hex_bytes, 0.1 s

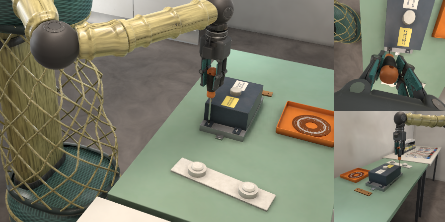R 161 689 1249, 1 100 0, 83 0 -56, 31. Camera 1701, 2 54 84, 100 -3 0

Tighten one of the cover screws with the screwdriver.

7FF8017E7800800800CFB
